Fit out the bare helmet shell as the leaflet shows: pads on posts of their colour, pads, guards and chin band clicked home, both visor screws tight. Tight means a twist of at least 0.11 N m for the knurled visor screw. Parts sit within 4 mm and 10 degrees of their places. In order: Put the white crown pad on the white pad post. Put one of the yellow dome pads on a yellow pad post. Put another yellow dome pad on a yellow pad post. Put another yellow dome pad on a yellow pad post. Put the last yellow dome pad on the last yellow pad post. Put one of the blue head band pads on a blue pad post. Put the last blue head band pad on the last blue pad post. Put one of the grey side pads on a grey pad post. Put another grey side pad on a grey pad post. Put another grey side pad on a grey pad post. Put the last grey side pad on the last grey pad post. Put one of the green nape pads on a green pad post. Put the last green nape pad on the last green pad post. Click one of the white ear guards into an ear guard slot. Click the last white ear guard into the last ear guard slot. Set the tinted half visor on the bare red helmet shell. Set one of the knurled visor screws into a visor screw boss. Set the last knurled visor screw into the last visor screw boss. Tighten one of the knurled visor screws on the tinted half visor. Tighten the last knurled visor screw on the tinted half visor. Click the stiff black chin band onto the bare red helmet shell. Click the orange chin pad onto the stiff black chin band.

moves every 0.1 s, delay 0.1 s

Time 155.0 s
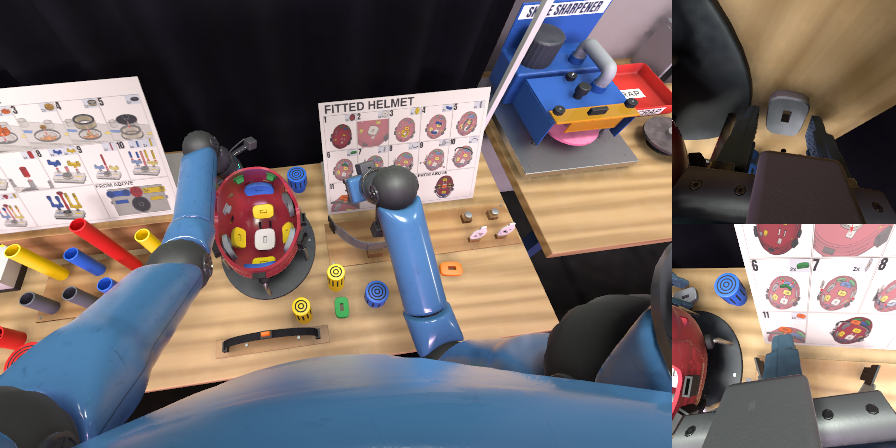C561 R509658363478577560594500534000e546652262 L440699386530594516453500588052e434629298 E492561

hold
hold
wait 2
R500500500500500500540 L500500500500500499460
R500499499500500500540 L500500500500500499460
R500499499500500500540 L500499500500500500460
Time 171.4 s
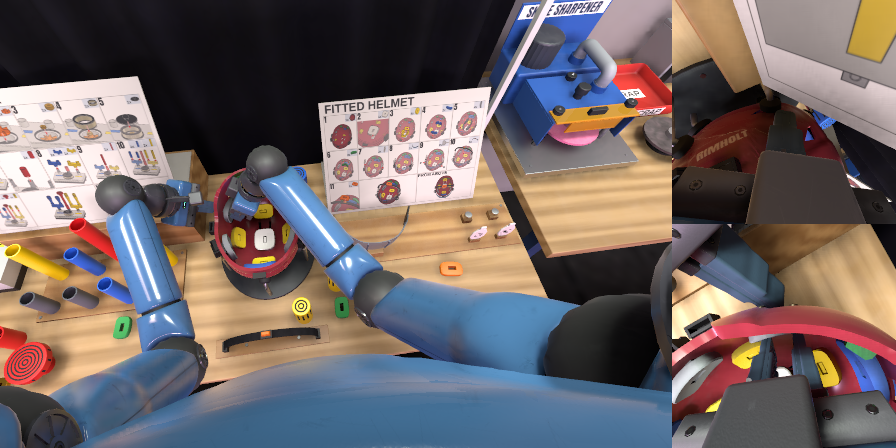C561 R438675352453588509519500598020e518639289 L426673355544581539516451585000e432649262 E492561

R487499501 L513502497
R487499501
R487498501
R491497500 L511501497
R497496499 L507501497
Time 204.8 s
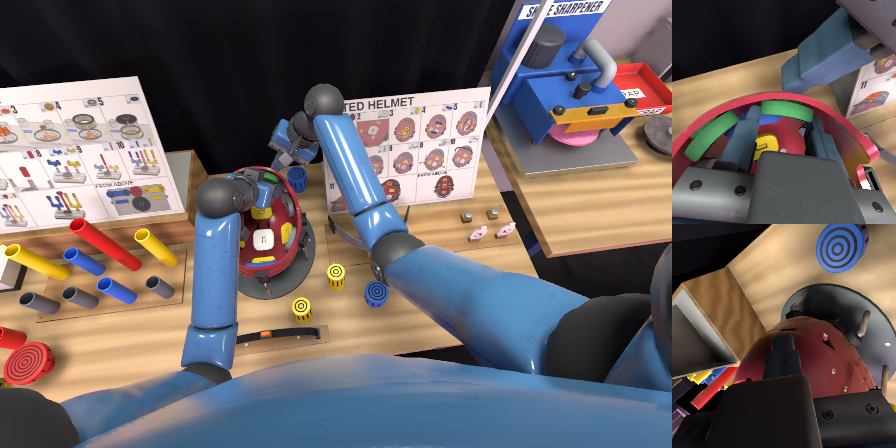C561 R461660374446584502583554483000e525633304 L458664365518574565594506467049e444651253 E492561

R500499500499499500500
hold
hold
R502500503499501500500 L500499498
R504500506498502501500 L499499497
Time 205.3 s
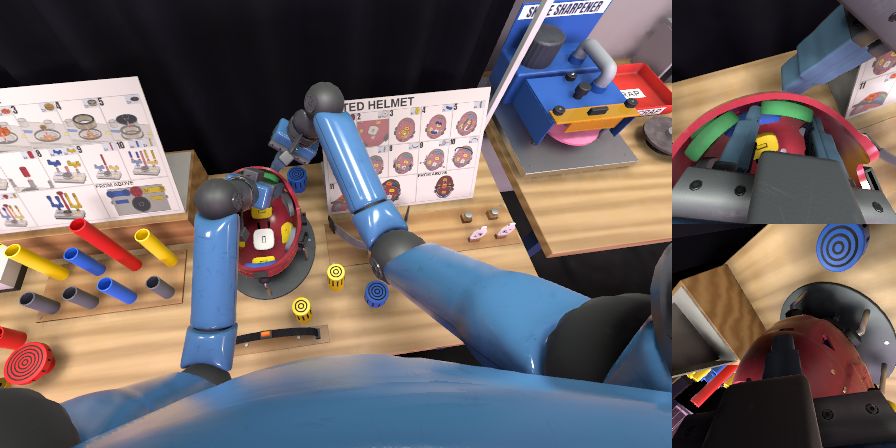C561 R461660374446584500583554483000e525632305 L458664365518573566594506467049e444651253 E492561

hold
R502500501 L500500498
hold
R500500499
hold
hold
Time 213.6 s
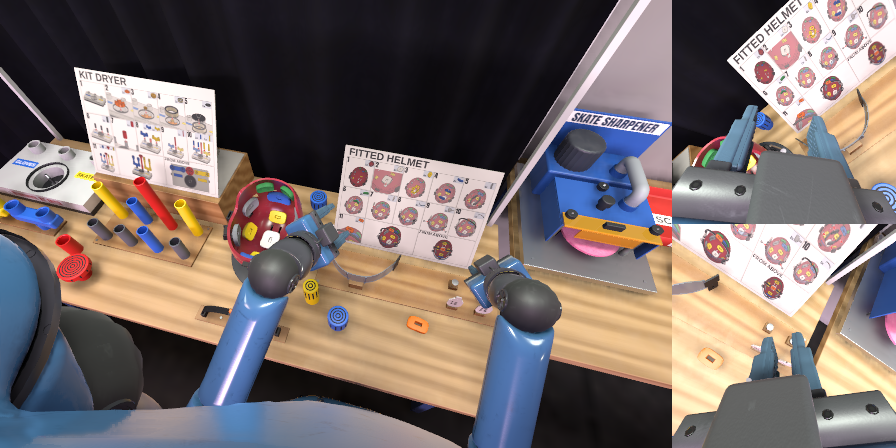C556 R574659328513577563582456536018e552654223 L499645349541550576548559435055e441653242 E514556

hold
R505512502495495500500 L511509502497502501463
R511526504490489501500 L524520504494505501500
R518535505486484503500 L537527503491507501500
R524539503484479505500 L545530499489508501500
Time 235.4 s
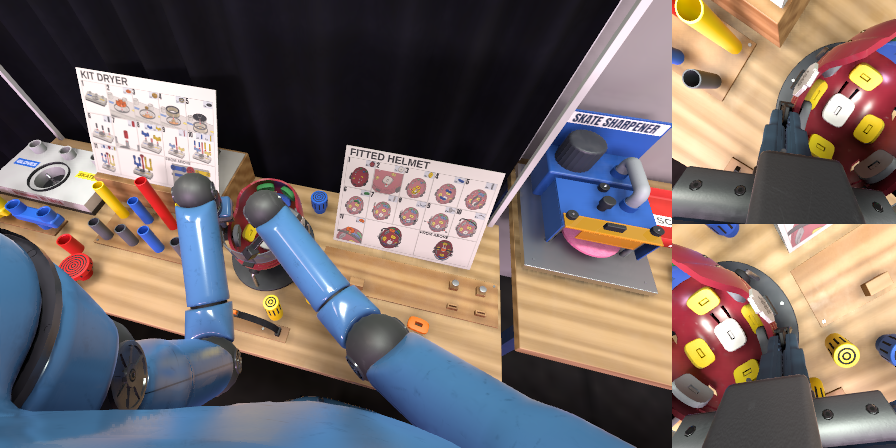C556 R472683359514595528582506442006e514629280 L423679371489594534599506515006e445652278 E514556

R500500500 L501501500
R501500500500500500500
hold
R500500500 L501501500
R500502500 L500504500500501500500
R499504500500501500500 L500506500
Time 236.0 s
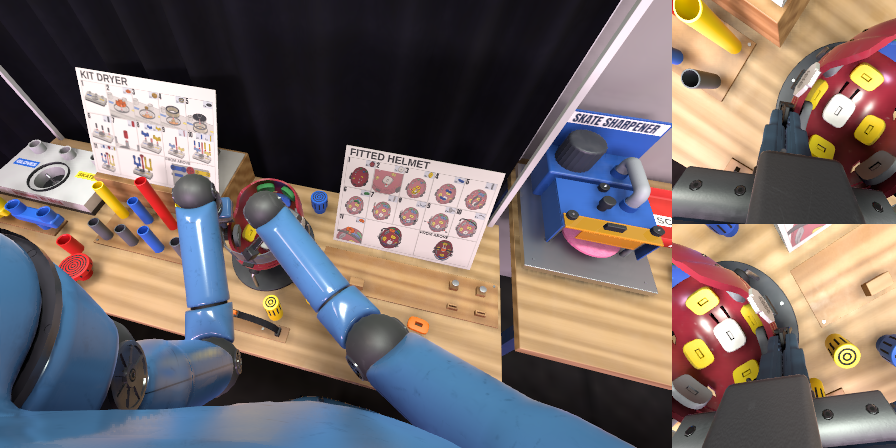C556 R472683359514595528582505442006e514629280 L423680371489594534599506515006e445652277 E514556

R499504500 L500506500
R500504500500500500500 L501505500
R500504500 L501505500
R500503500 L501505500
hold
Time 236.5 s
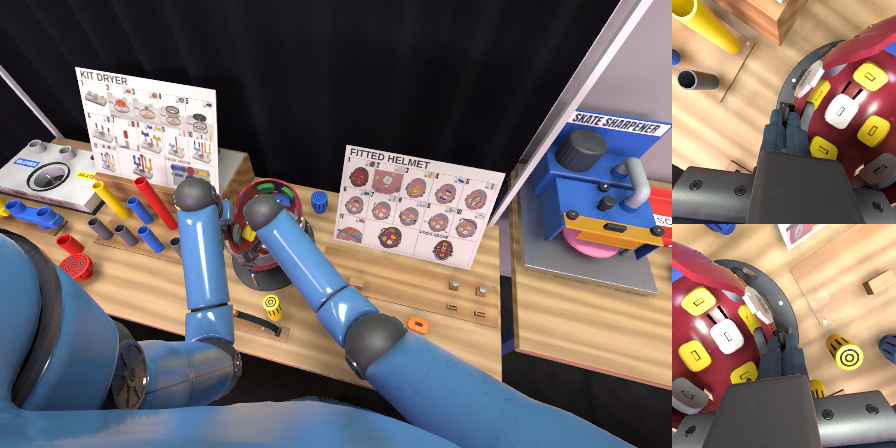C556 R472686359514595528581505442006e513628280 L423683371489593534599506514006e445652277 E514556

hold
R500500500
hold
R500500500500500500512 L501501500500500499512
hold
L501500500500500500500
hold
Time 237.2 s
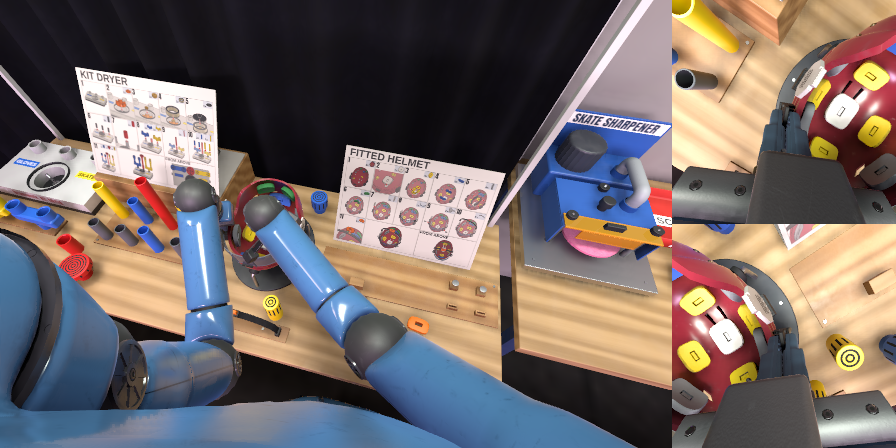C556 R472686359514595528581505442006e513628280 L423683371490594534599506514006e445652277 E514556

hold
hold
R500494498 L500495498
R499485496 L501485494
R506479494499499499500 L501472495501502500500
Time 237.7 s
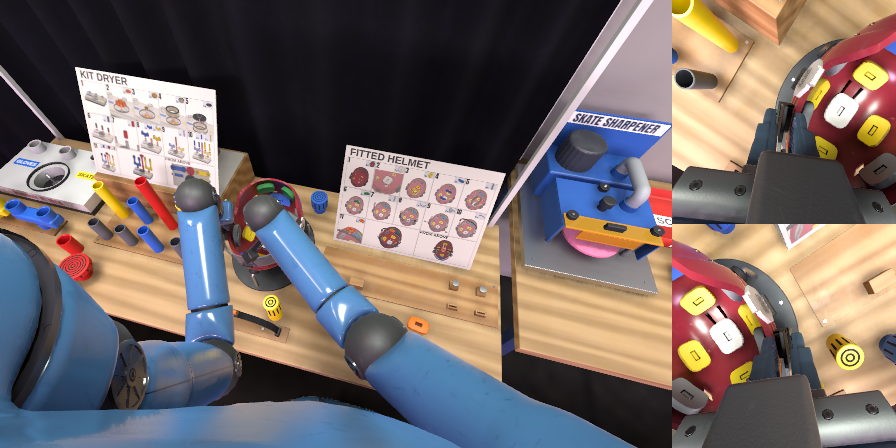C556 R472685359514595528581505442018e513628280 L423683371490594534599506514018e445652276 E514556

R520478495497498497500 L499460502504507499500
R536484497495495495500 L506453508508512498500
R550493497493493495500 L522450510511515496500
R558499495492491495500 L537450508512515494500
R560502493493489496500 L546454503512515494500
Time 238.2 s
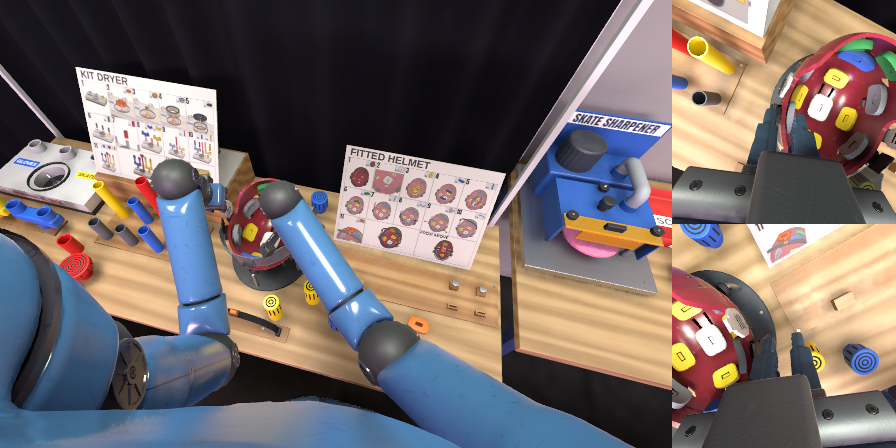C556 R486677357518596523585497448018e521633278 L428661372499589545600502498018e444651280 E514556

R559504491495488498500 L550459497512515495500
R558505490497487500500 L553463490511515495500
R557505491499487502500 L554468484510515495500
R556506492501486503500 L554473480509515496500
R555506493504486504500 L554480476508516498500
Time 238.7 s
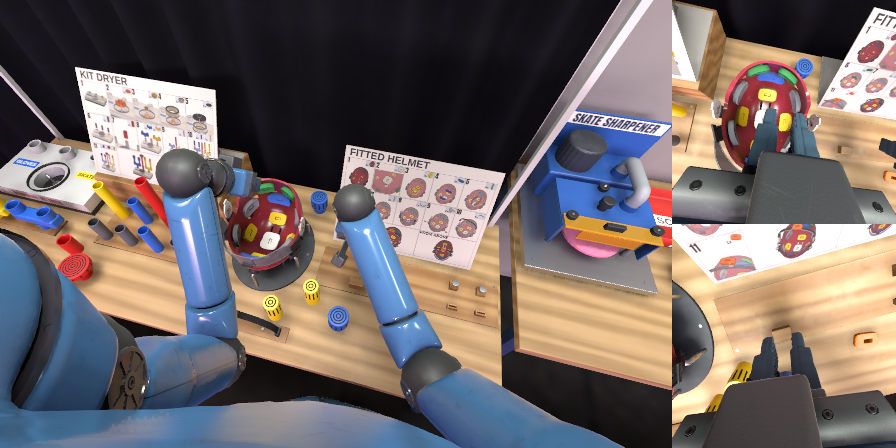C556 R519679352514597519595492470018e538644269 L455639369522577560595496470018e447652279 E514556

R555506494506488504500 L554488471508518501500
R553505494507490503500 L545505472508519508500
R548504492506492501500 L529528477508518517500
R540503490504494500500 L512542485507516523500
R531500489503495499500 L496543493505513525500
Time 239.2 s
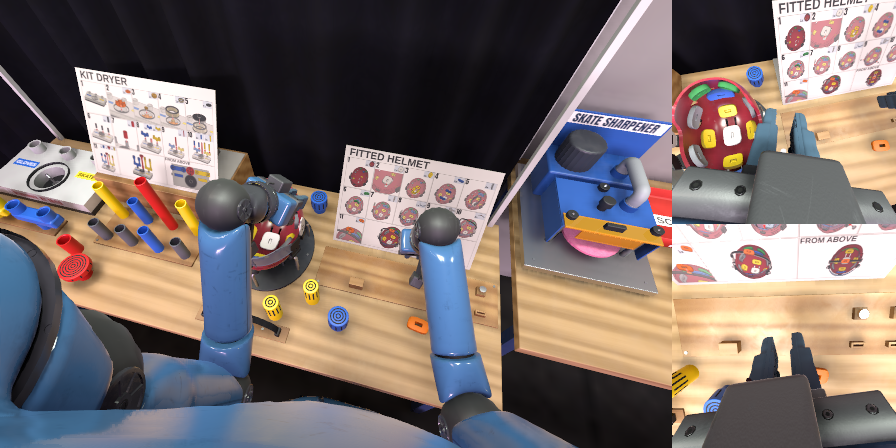C556 R548682348502595531600500491018e551651254 L480638355534571561579513441018e450654265 E514556

R520499492502497499500 L490536497503511522500
R508500497 L492526496503510517500
L496515497502507511500
L499505498
L500500499500500501500
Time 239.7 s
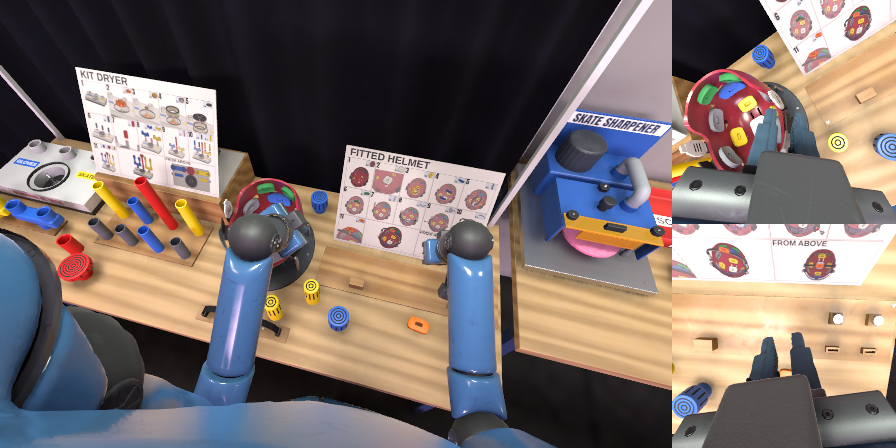C556 R558682345501594534600500496018e554652249 L478655353519577561555543429018e448654252 E514556

hold
hold
B500496500
B498487500
B496474500
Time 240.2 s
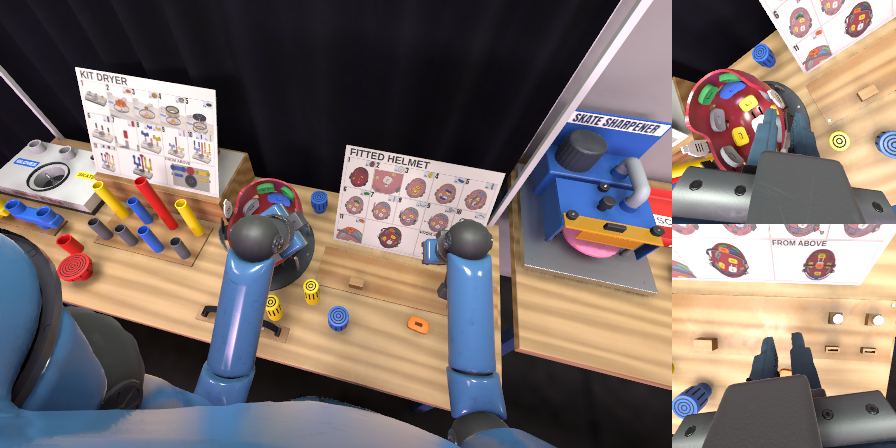C556 R558682345502594534600500496018e554652249 L478655352519577561555543429018e448654252 E514556

B495464499
B495460499
B495464499
B497474499
B499488500
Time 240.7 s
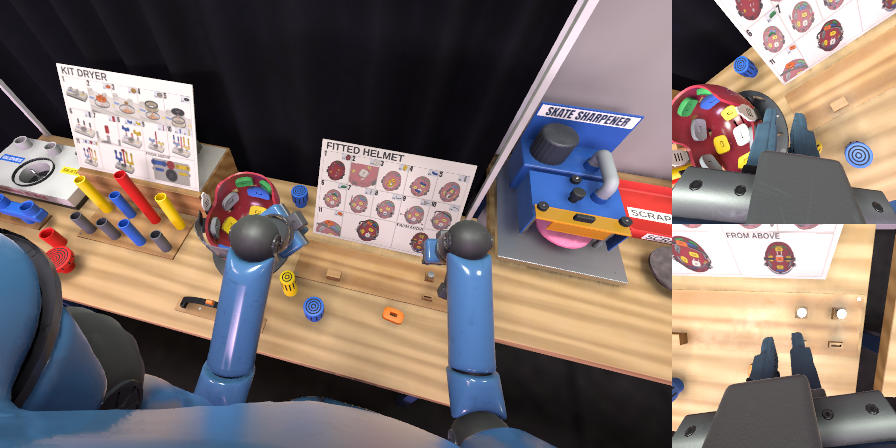C556 R557682345501594534600500496018e552652250 L477655353518577561555544429018e446654253 E514556

hold
hold
hold
hold
hold
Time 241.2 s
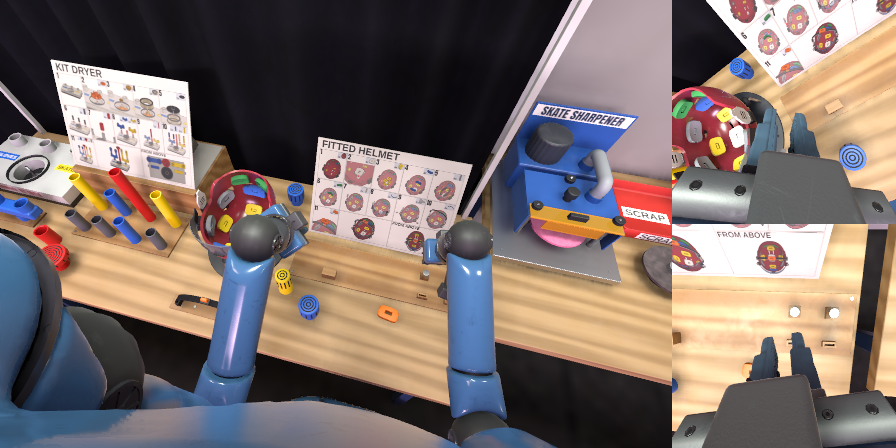C556 R558682345502594534600499496018e556652248 L478656352519577561555543429018e450654252 E514556

hold
hold
hold
hold
hold
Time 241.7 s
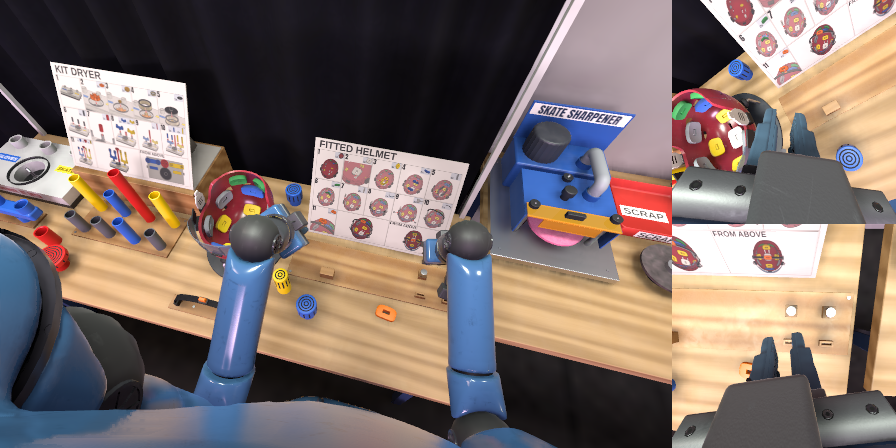C556 R557682345501594534600500496018e554652249 L478655352518577561555544429018e447654253 E514556

R501503499e500503500 L501503499e500503500
R502510499e500510500 L502509499e500510500
R501517500e500517500 L501517500e500517500
R499523500e500520499 L500523500e499520498
R499525501e500521498 L499526500e499520496
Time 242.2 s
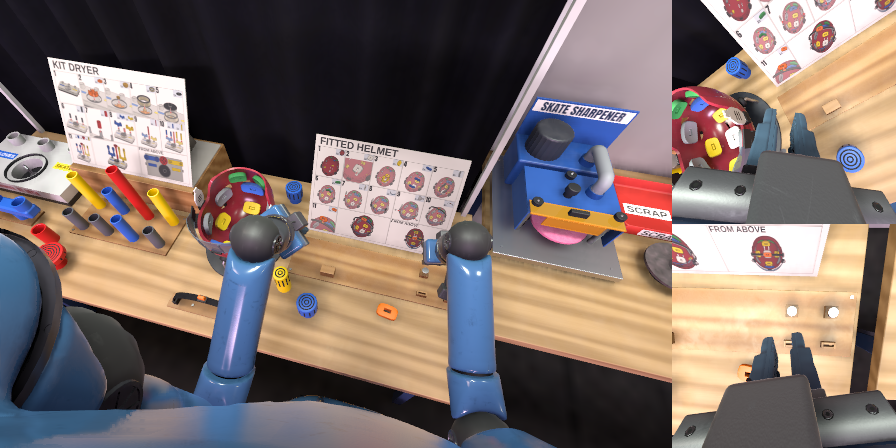C556 R558682345501594534600500496018e554652249 L478656352519577561555544429018e447654253 E514556

R500522500e500520499 L499522500e500520499
R500520500e500520500 L500520500e500520500
R500518500e500520500 L500518500e500520501
R500519500e500520500 L500519500e500520501
R500520500e500520500 L500519500e500520500
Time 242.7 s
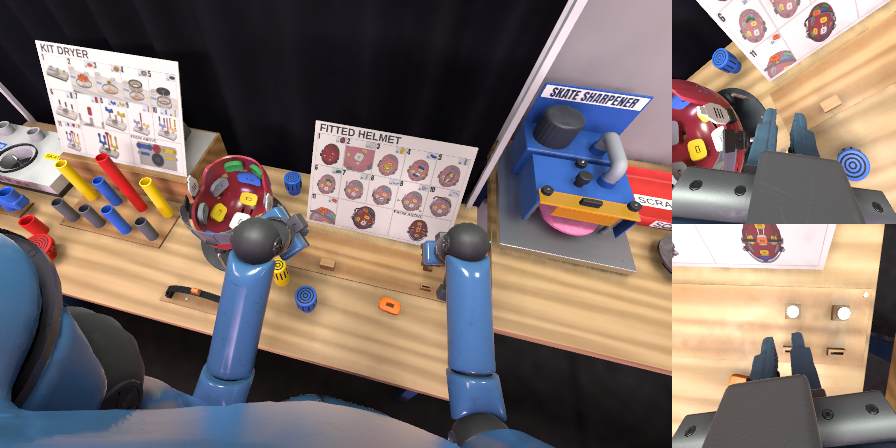C556 R558684345501594534600500496018e554652249 L478657352519577561555543429018e447654251 E514556

R500518500e500520500 L500518500e500520501
R500512500e500520502 L500513500e501520504
R500505500e500511502 Le501512504
hold
hold
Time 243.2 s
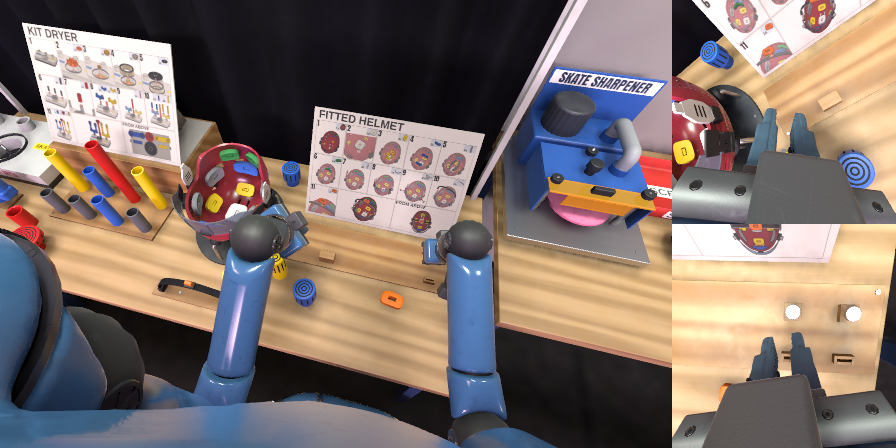C556 R558682345501594534600500496018e554652249 L478655352519577561555543429018e448654253 E514556

hold
hold
R511502503494499500519
R523502506488498500500
R531500506484497500500
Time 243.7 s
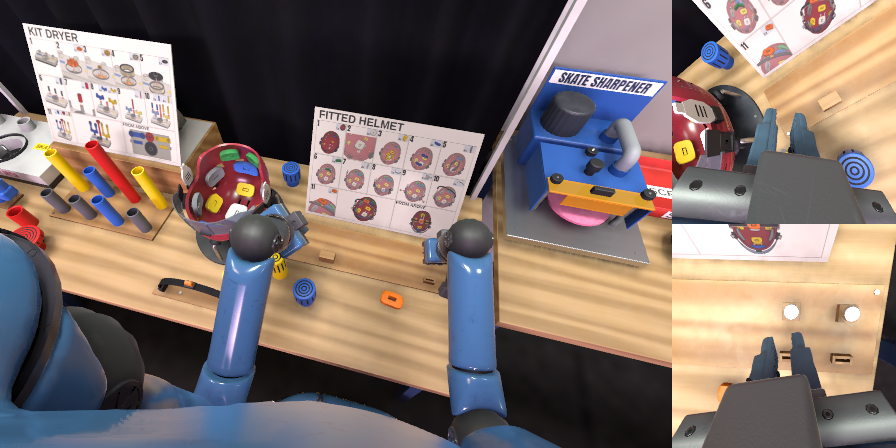C556 R560682346501595531600500497018e555652252 L478655353519577561555544429018e448654253 E514556

R535499505482496500500
R534500504484497500500
R529502502488499500500
R519506501493500500500
R509510501
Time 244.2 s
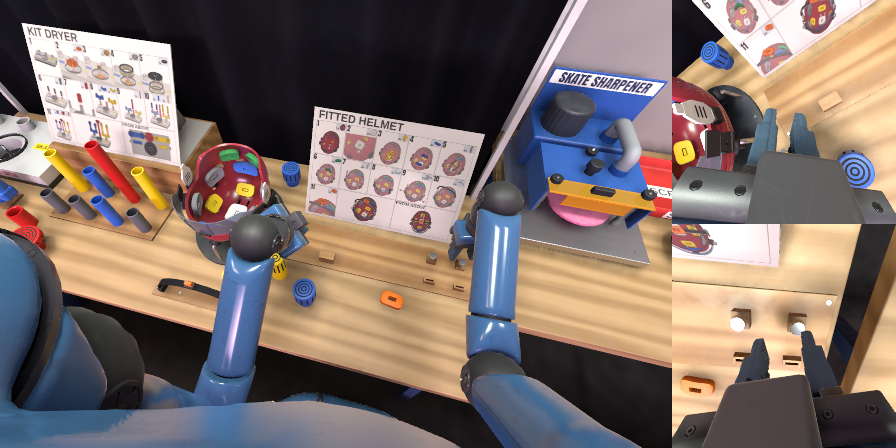C556 R577683348500600502600500502037e561644271 L478655352519577561555543429018e448654252 E514556

R504507500
R501502499500501499500
hold
R499500500500500500500
R500501500
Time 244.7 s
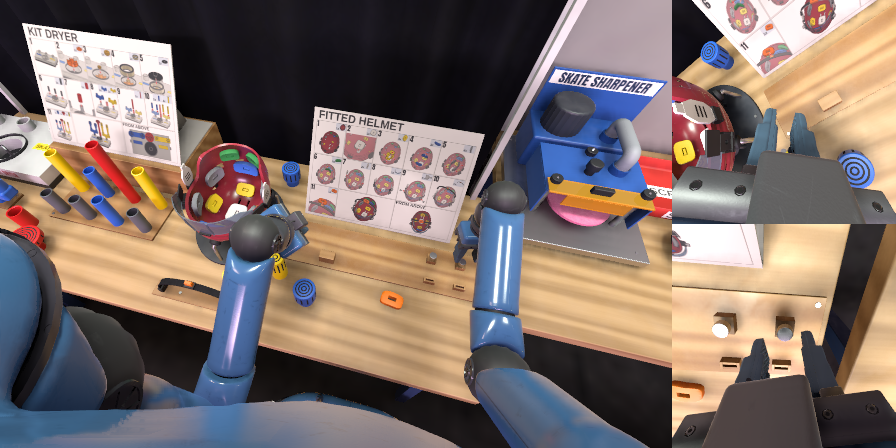C556 R579686348500600500600500501037e562644272 L478655352519577561555543429018e448654253 E514556

R501508500
R501516500
R501517500
R500513500
R500508499
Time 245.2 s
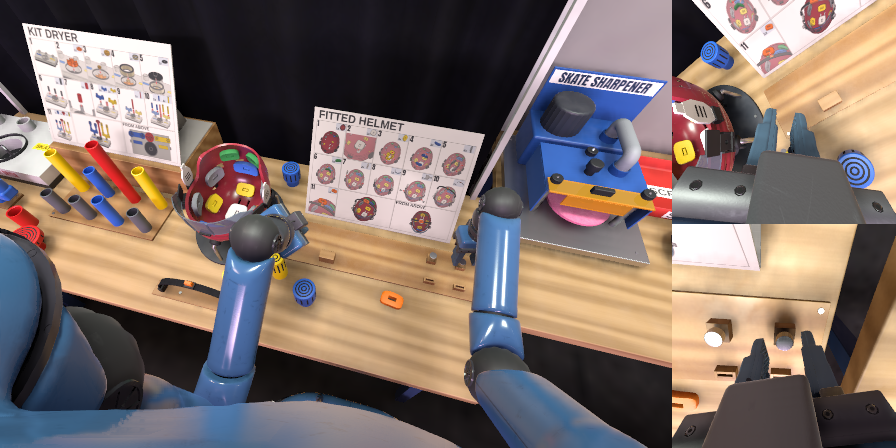C556 R580691348500600500600500501037e562644271 L478655352519577561555543429018e448654253 E514556

hold
hold
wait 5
R500499500500500500463 L500500500500500500518
hold
hold
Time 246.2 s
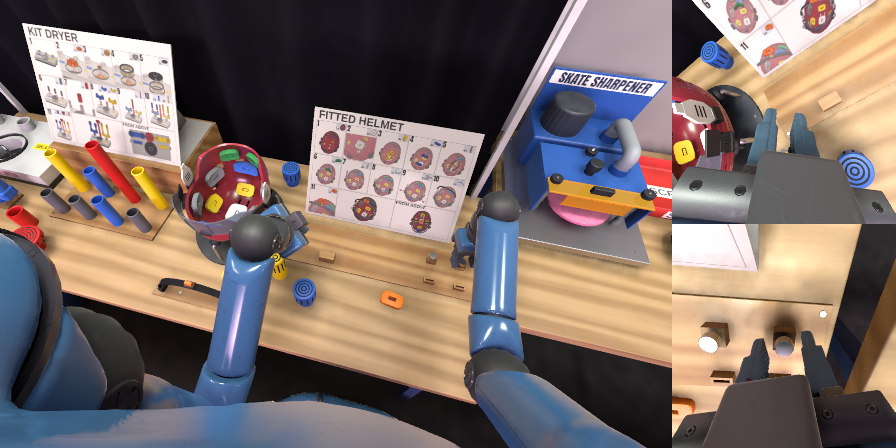C556 R580693348500600500600500501037e562644271 L478655352519577561555543429018e448654253 E514556

hold
hold
hold
hold
hold
R500495499 L506503502499501500500
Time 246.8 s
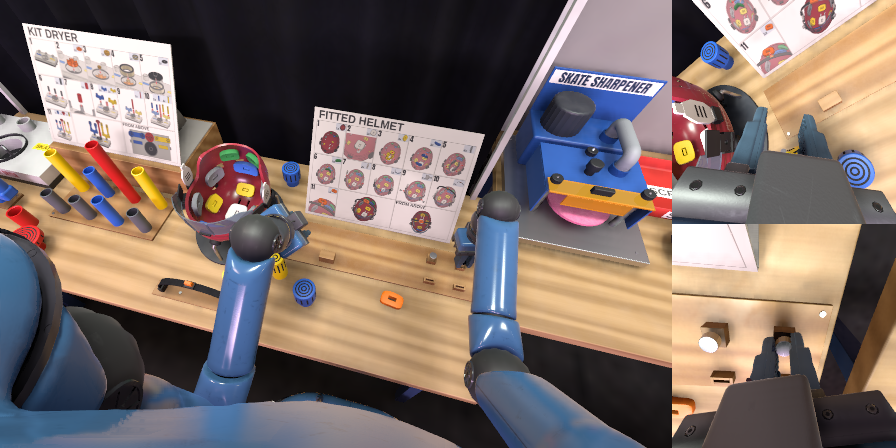C556 R580693348500600500600500501016e562644271 L478655352519577561555543429036e448654253 E514556

R500485499 L516510507496503501500
R504477493502503499500 L528515509493505501500
R511474482504510498500 L540517508489507501500
R517473470509515497500 L548517505487508503500
R521471463514517496500 L553517501485508505500
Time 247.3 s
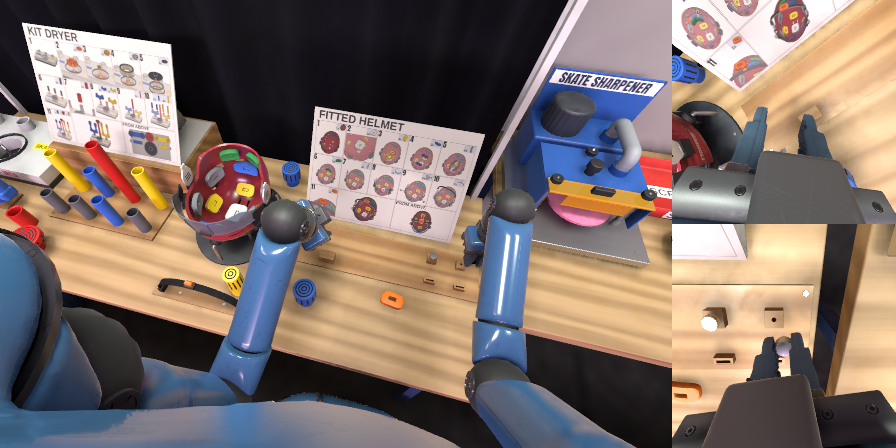C556 R583683342503600505600498491016e563646267 L492662356522585549548534419036e451654262 E514556

R521471461516516496500 L554516498485509508500
R519474464514514497500 L553514498486511510500
R515479469511513499500 L553514499486512511500
R510483474509511499500 L553514500487514512500
R506489482505507499500 L553514499489517512500
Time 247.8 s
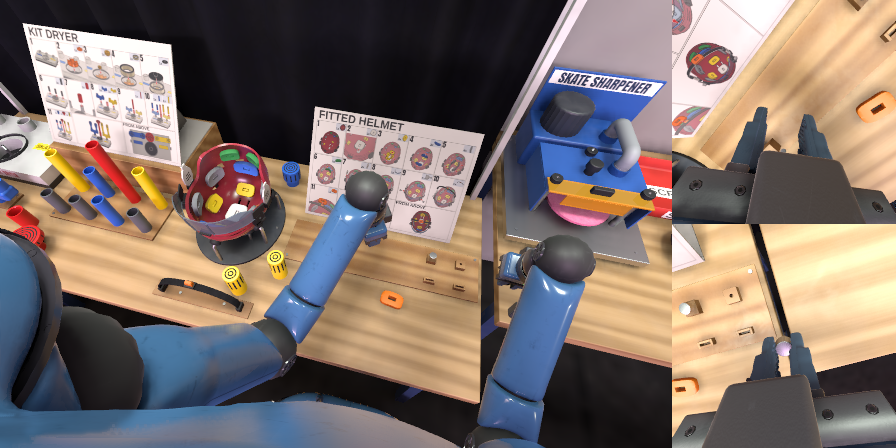C556 R593669324512595529593499463016e559653245 L522671356511597520525517405036e469648284 E514556

R503495492502503500500 L553513498491518510500
L551513498493518508500
L548513497494519505500
L542513496495517502500
L535514496497514500500
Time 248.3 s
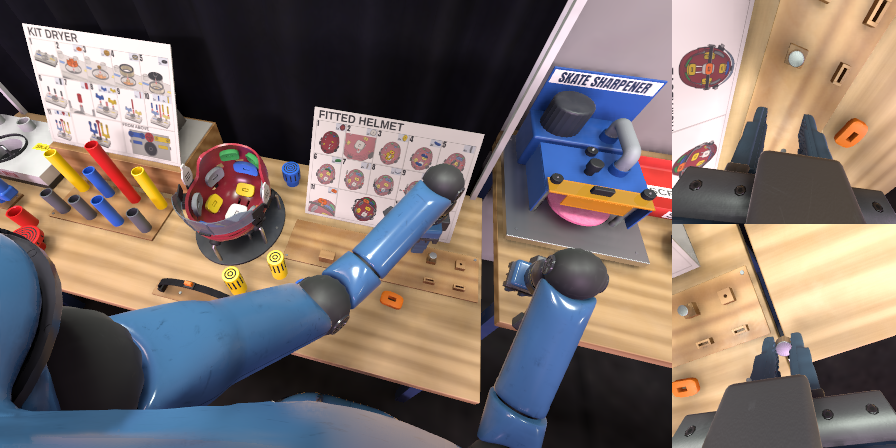C556 R594667320514594531591500459016e558654240 L550679354498600503489503401036e492632298 E514556

L526514496498510499500
L517514497499506498500
L509511499500503498500
hold
L500501501500500499500
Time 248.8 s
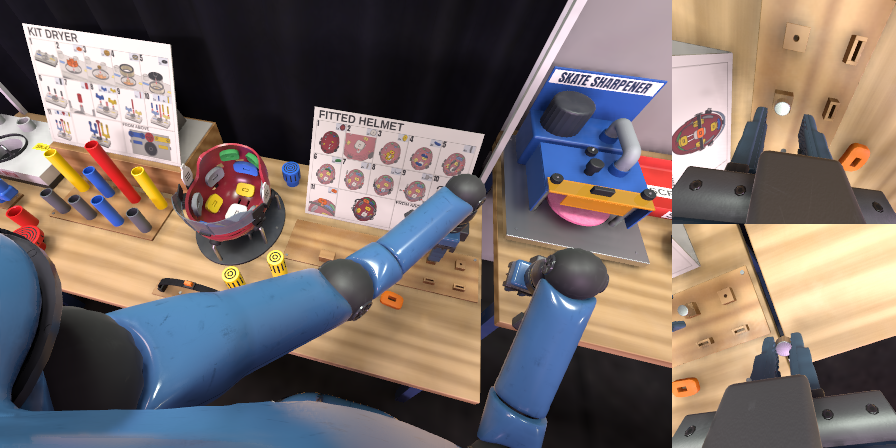C556 R594667320514594531591500459016e558654240 L561686353499600500475500403036e501624301 E514556

hold
hold
L501508500
L501517500
L501517500
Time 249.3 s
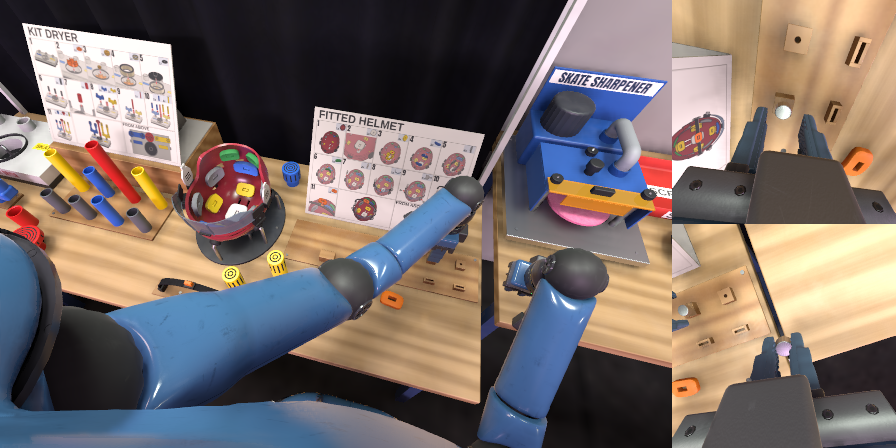C556 R594667320514594531591500459016e558654240 L561688353500600500475500403036e501624301 E514556

L500513500
L500507499
hold
hold
hold
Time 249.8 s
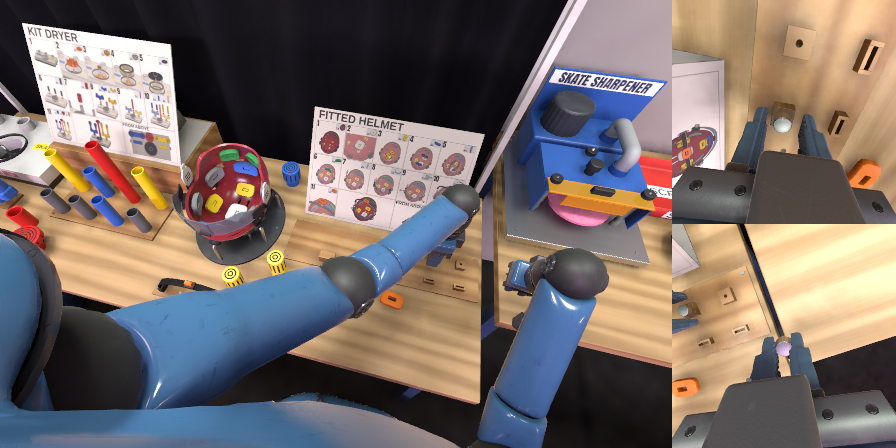C556 R594667320514594531591500459016e558654240 L562693353500600500475500403036e501623301 E514556

hold
L500500500
L501500500
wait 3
L500500499500500500464
hold
hold
L500499500
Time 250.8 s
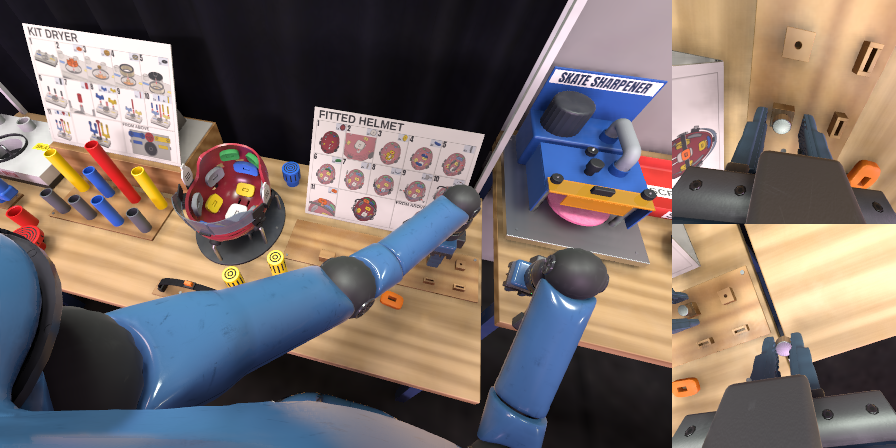C556 R594667320514594531591500459016e558654240 L562693353500600500475500403036e502623301 E514556

hold
hold
hold
hold
L499495499
L499485500
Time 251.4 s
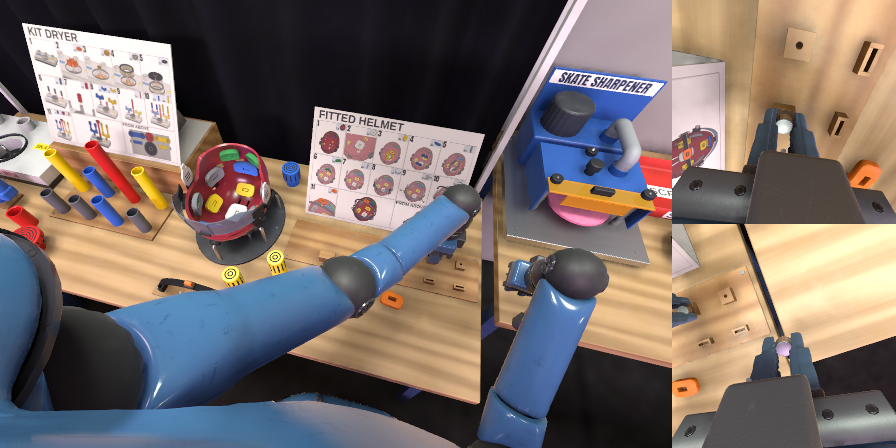C556 R594667320514594531591500459016e558654240 L562693353500600500475500403017e502623301 E514556

L491480505501501501500
L477482513504503501500
L463487521509505500500
L454492526514506499500
L450494527517507496500
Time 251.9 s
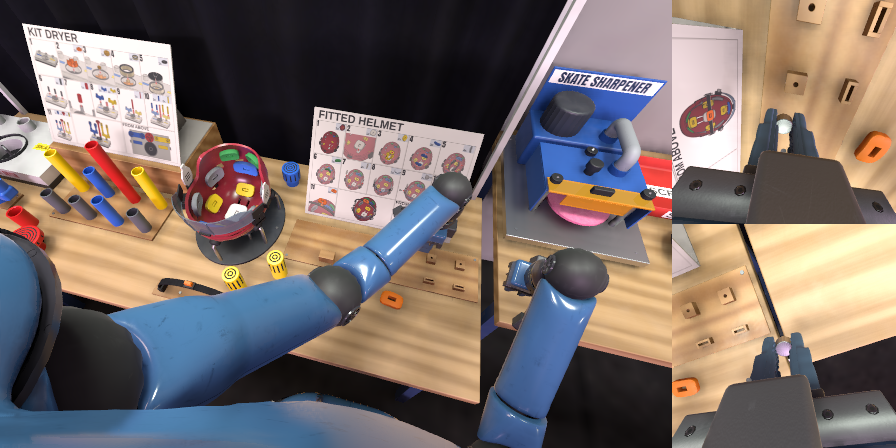C556 R594667320514594531591500459016e558654240 L553685358500600507471507405016e494630299 E514556

L449492526520507492500
L449491524521506490500
L449490521520504488500
L452490518518502488500
L456491514514499490500
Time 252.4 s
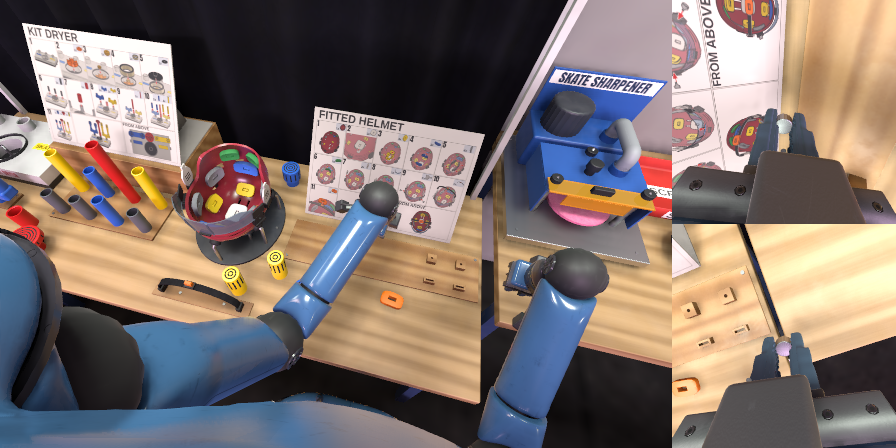C556 R594667320514594531591500459016e558654240 L525680372518590541465544417016e469647285 E514556

L462491509511498493500
L468491505509499495500
L479493502506499497500
L491496500
hold
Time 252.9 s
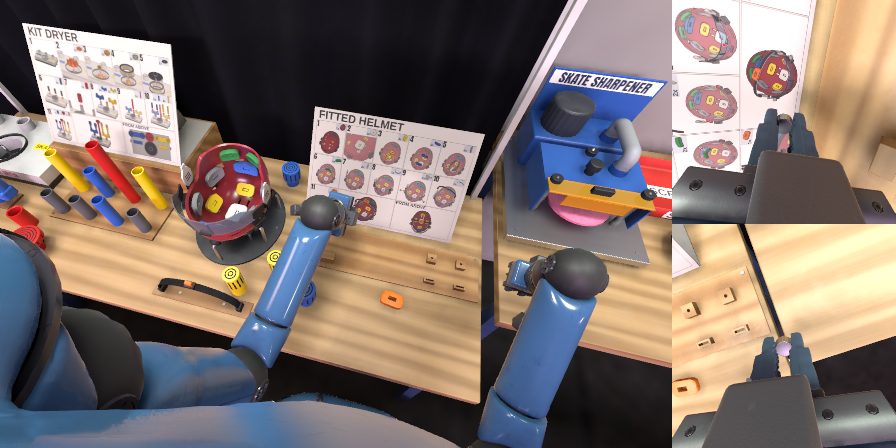C556 R594667320514594531591500459016e558654240 L506676376528577558474564428016e457653273 E514556

hold
hold
L500500500
R500498499 L500498500
R500494499e500495500 L500494500e500495500
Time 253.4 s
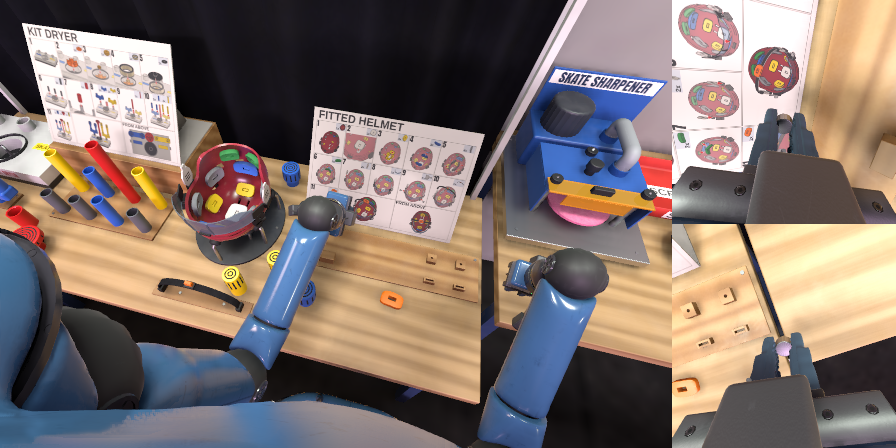C556 R594667320514594531591500459016e558654240 L505675376528577558474564428016e456653272 E514556

R500488500e500488500 L500488500e500488499
R500483500e500482500 L500483500e500482499
R500478500e500480501 L500479499e500480499
R500474500e501479503 L500474499e500479501
R500475500e501479502 L500474500e500479501
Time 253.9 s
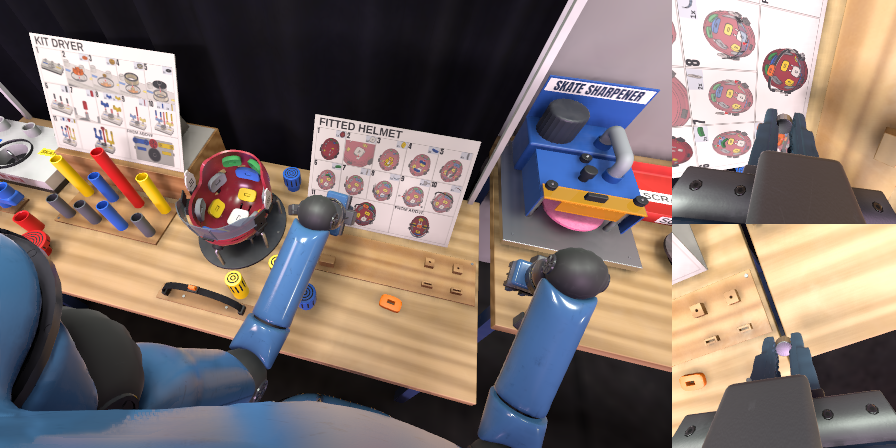C556 R594666320514594531591500459016e558654240 L505675376528577558474564428016e456653273 E514556

R500478500e500479500 L500478500e500479500
R500480500e500479499 L500480500e500480499
R499480499e500480499 L500480500e500480499
R499479499e500480500 L500479500e500480500
R500479500e500480500 L499479500e500480499
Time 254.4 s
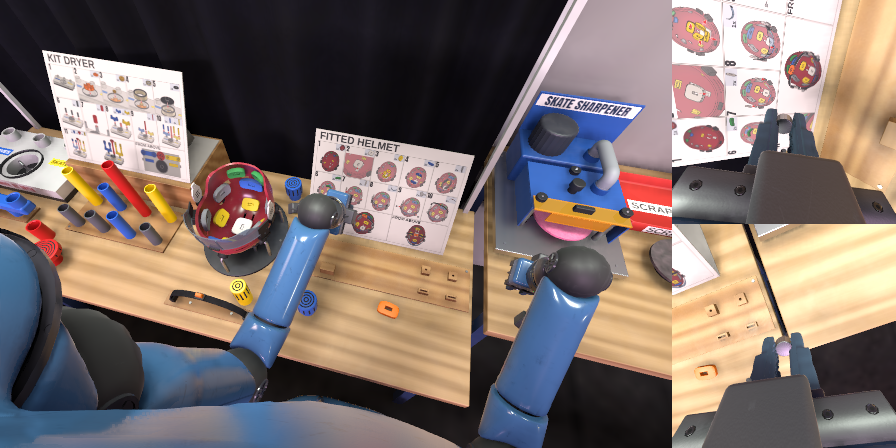C556 R594665320514594531591500459016e558654241 L505674376528577558474564428016e457653273 E514556

R500479500e500480500 L499479500e500480499
R500480500e500480500 L500480500e500480499
R500480500e500480500 L500480499e500480499
R500480500e500480500 L500480499e500480499
R500480500e500480500 L500480500e500480499
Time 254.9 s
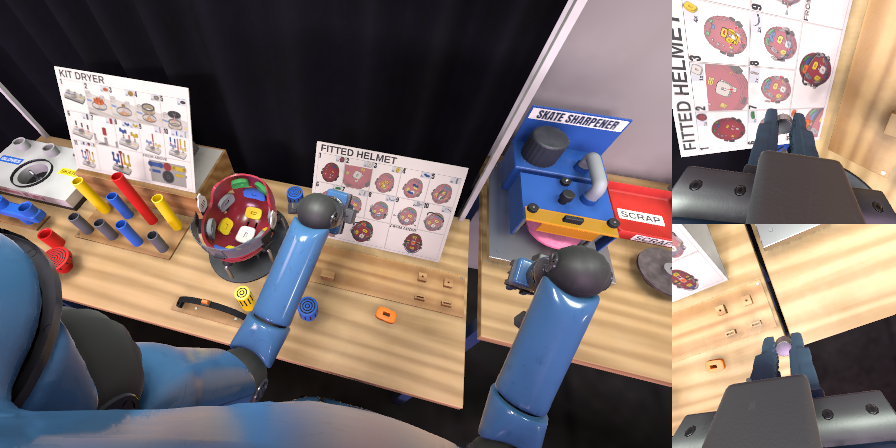C556 R594665320514594531591500459016e558654241 L505673376528577558474564428016e457653273 E514556

R500480500e500480499 L500481500e500480500
R500481500e500480499 L500480500e500480499
R500483499e499480498 L500482500e500480499
R500487499e498482496 L500487500e499482498
R500493500e499490497 L500494500e499490498
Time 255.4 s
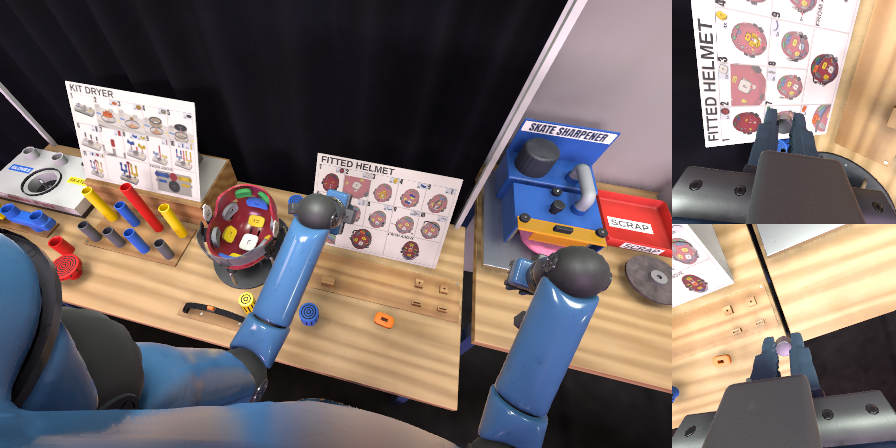C556 R594665320514594531591500459016e558654241 L505674376528577558474564428016e456653273 E514556

R500498500
hold
L500499500
hold
hold
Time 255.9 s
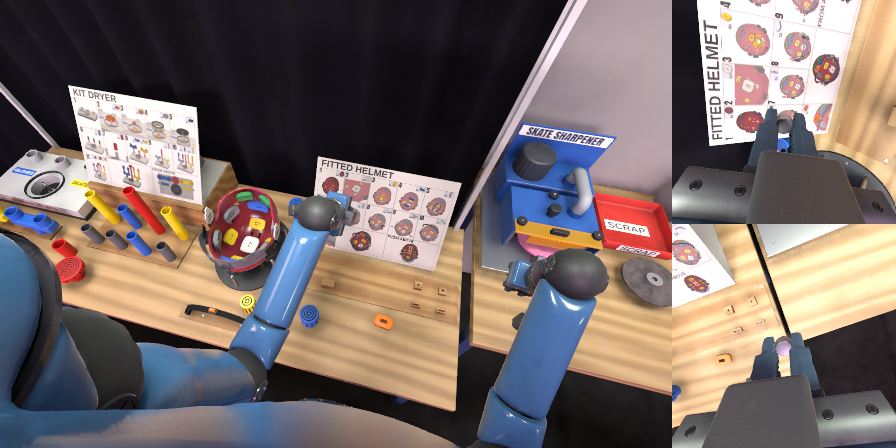C556 R594667320514594531591500459016e558654240 L505675376528577558474564428016e456653273 E514556

B501503500
B503511500
B505523500
B508534500
B511544499
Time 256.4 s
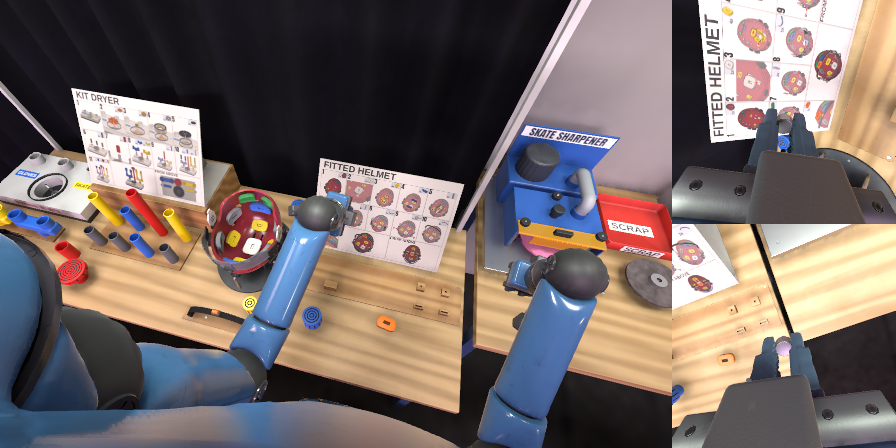C556 R593667321513594532591501459016e555654241 L504675377527577558473564428016e454653274 E514556

B513551499
B514557500
B515561500
B515562500
B515561499
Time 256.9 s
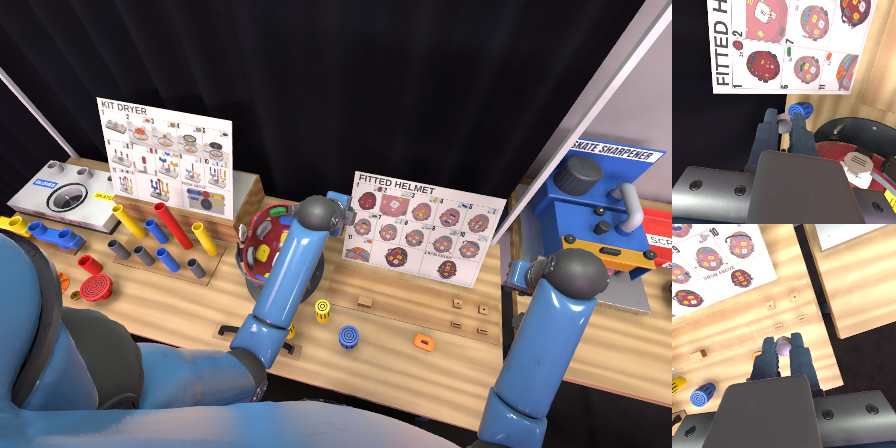C556 R594667320514594531591500459016e558654240 L505675376528577558474564428016e457653272 E514556

B514557500
B513553500
B511547500
B509538499
B507528500
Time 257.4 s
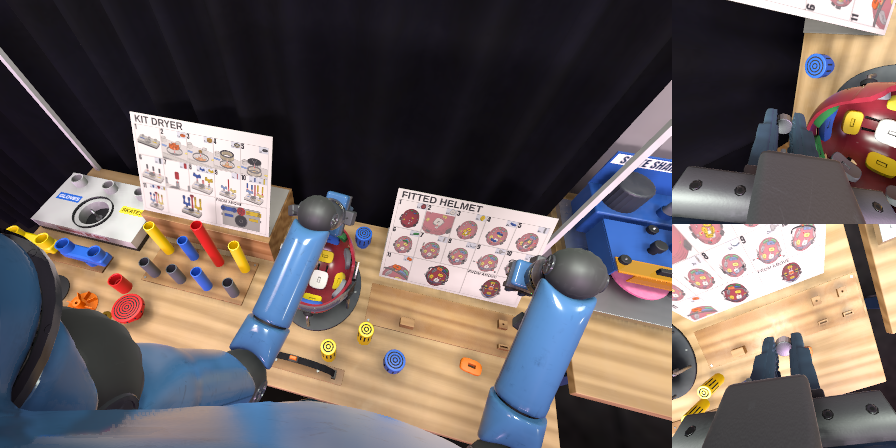C556 R594666320514594531591500459016e559654239 L506676376528577558474564428016e457653272 E514556

L504498497501500501500 B505518500
hold
hold
hold
hold
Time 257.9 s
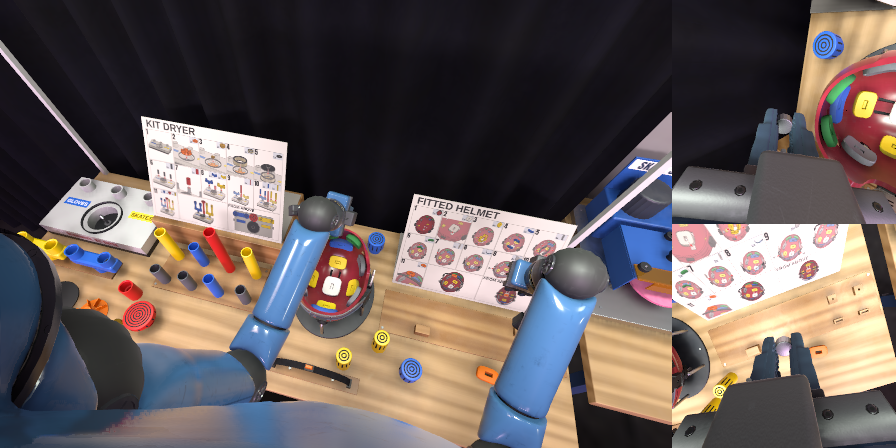C556 R594666320514594531591500459016e559654239 L506675376528577558474564428016e457653272 E514556

hold
hold
R487509506500501507500 L493508500495495496500 B500500500
R477520509500504515500 L490515497489490492500
R473525508498508521500 L489518493485486490500
